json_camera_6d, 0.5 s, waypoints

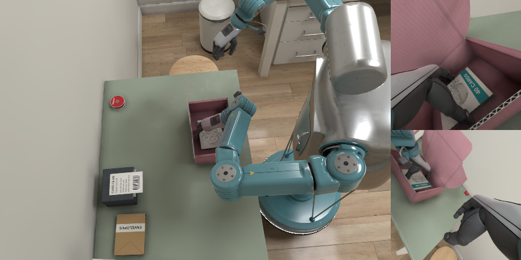R 110 -291 1249, 4 45 89, -92 37 -15, 27, tips 15 18 124, 15 75 125, 7 44 74. L 62 12 1251, 4 45 89, 99 -12 2, 91, tips 15 7 124, 21 -99 125, 4 -99 125. Base. Camera 1143, -4 -45 -89
{"right": {"position": [0.110, -0.291, 1.249], "rotation": [0.401, 0.811, -0.425, -0.915, 0.374, -0.149], "gripper": 0.027, "thumb": [0.015, 0.018, 0.124], "index": [0.015, 0.075, 0.125], "middle": [0.007, 0.044, 0.074]}, "left": {"position": [0.062, 0.012, 1.251], "rotation": [-0.114, -0.886, 0.450, 0.993, -0.120, 0.016], "gripper": 0.091, "thumb": [0.015, 0.007, 0.124], "index": [0.021, -0.099, 0.125], "middle": [0.004, -0.099, 0.125]}, "base": [0.000, 0.000, 0.000]}

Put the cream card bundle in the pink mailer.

{"right": {"position": [0.110, -0.291, 1.249], "rotation": [0.401, 0.811, -0.425, -0.915, 0.374, -0.149], "gripper": 0.027, "thumb": [0.015, 0.018, 0.125], "index": [0.015, 0.075, 0.125], "middle": [0.007, 0.044, 0.074]}, "left": {"position": [0.062, 0.012, 1.251], "rotation": [-0.104, -0.887, 0.449, 0.994, -0.112, 0.010], "gripper": 0.096, "thumb": [0.015, 0.013, 0.123], "index": [0.021, -0.105, 0.125], "middle": [0.004, -0.105, 0.125]}, "base": [0.000, 0.000, 0.000]}
